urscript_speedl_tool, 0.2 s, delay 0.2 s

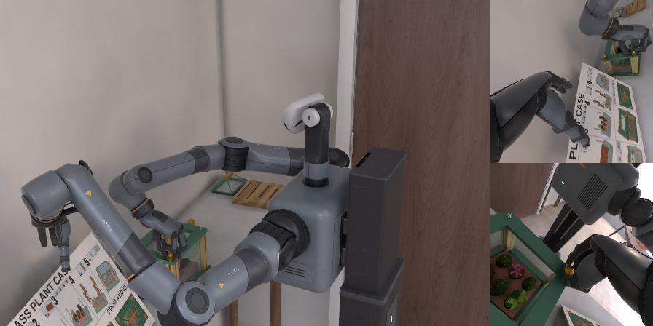R -224 845 1377, 0 100 0, 97 0 -24, 20, tips 17 28 124, 25 66 124, 6 63 125, -13 40 66. L -422 682 1122, 0 100 1, 37 1 -93, 96, tips 17 13 122, 29 -106 123, 6 -107 125, -18 -107 121. Camera 1015, -1 39 92, 100 3 0

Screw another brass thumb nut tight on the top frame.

speedl(in_tool([-0.001, 0.003, 0.005, 0.00, 0.00, 0.04]), a=5) # right
rq_move(251) # right
set_thumb([-0.002, -0.014, 0.006]) # right
set_index([-0.001, 0.009, 0.003]) # right
set_middle([0.000, 0.002, 0.001]) # right
set_ring([0.000, 0.000, -0.005]) # right
speedl(in_tool([0.000, 0.000, 0.000, 0.00, 0.00, 0.00]), a=5) # left
rq_move(0) # left
set_thumb([0.000, 0.000, 0.000]) # left
set_index([0.000, 0.000, 0.000]) # left
set_middle([0.000, 0.000, 0.000]) # left
set_ring([0.000, 0.000, 0.000]) # left
